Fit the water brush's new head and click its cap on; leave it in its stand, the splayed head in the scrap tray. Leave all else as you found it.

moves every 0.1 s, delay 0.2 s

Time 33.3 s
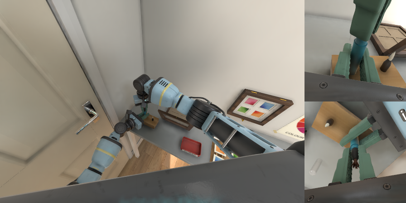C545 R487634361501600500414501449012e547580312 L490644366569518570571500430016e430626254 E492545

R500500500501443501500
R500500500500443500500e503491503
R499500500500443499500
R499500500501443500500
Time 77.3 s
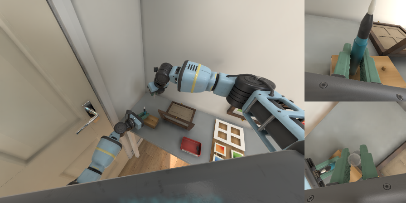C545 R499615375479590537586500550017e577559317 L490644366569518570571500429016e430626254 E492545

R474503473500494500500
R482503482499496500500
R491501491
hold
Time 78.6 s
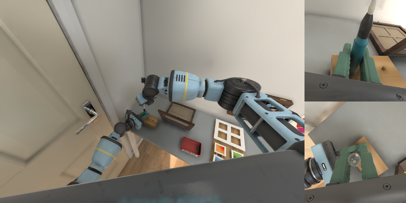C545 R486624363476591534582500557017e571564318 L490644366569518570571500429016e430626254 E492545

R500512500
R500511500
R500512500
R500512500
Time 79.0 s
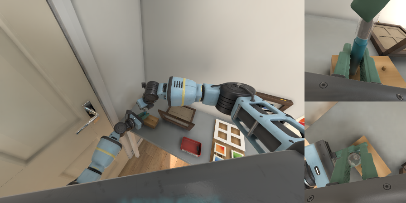C545 R486630363476591535582500557017e570567317 L490644366569518570571500429016e430626254 E492545

R500516500
R501520500
R501520500
R501520500
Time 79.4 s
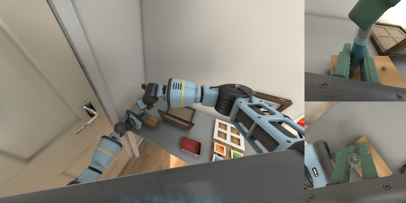C544 R486632364476590536582500557017e570568318 L490645367569518570571500430016e430626255 E492545

hold
hold
R501512499
R501506499
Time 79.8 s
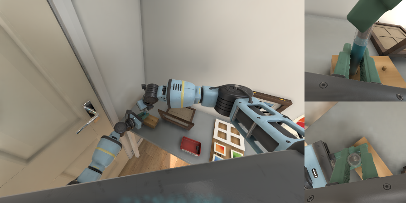C544 R486632364475590537582499557018e570568318 L490645367569518570571500430016e430626255 E492545

R501500499
R501496499
R501495499
hold
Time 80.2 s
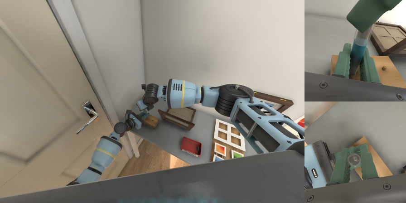C545 R486631363476590536582499557017e570567317 L490644366569518570571500429016e430626254 E492545

R500497499499500500500
hold
hold
R500501499
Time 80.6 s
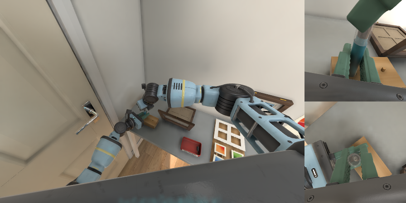C545 R486631363476590536582499557017e570567317 L490644366570518570571500429016e429626254 E492545

R500503499498500500519 L499503500500500500520
hold
hold
hold
R501500499500500500514 L499501498500500500514
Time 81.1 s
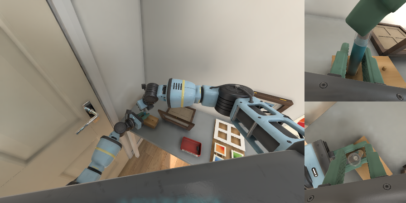C545 R486631363476591535582500557036e570567317 L490644366570518570571500429036e430626254 E492545

R502493497 L495500494
R504484495500500500510 L489499488500500500510
R506471491 L482497480
R508462488e513477501 L477496473
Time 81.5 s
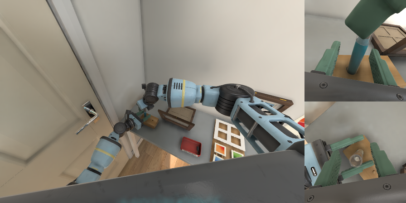C545 R487629362476590535582500557057e572565317 L488644364570518570571500429057e427627251 E492545

R509458487 L480496467
R509460487 L486496465
R508470489 L491498471
R505478493 L495498481
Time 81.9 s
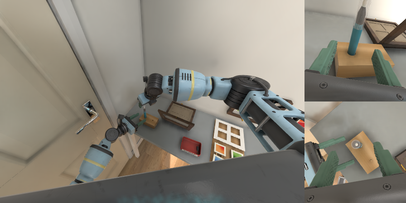C545 R490612358476590535582500557060e578556317 L480642352569518570571500429060e418630238 E492545

R502490497 L498499491
hold
hold
hold
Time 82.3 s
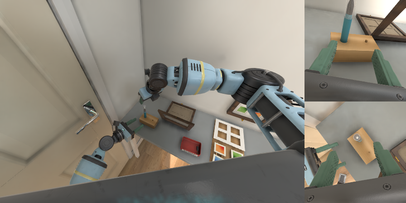C545 R492604355476591535582500557060e580553317 L477641345570518570571500429060e416630233 E492545

R500500500
hold
hold
hold
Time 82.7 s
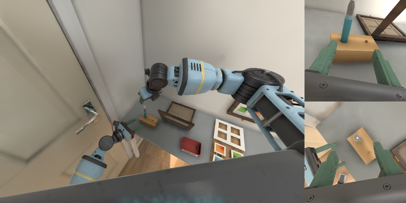C545 R492604355476591535582500557060e580553317 L478641345570518569571500429060e416630233 E492545

hold
hold
hold
hold
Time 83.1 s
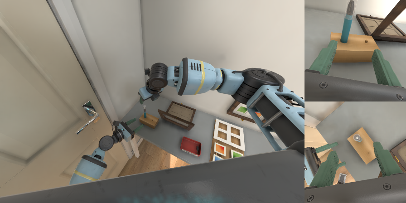C545 R492604355476591535582500557060e580553317 L478641345570518569571500429060e416630233 E492545

hold
hold
hold
hold
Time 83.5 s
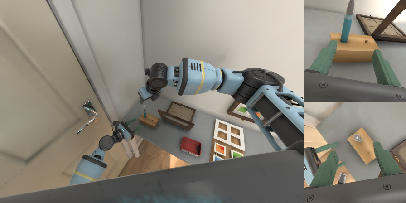C545 R492604355476591535582500557060e580553317 L478642345570518569571500429060e416630233 E492545

hold
hold
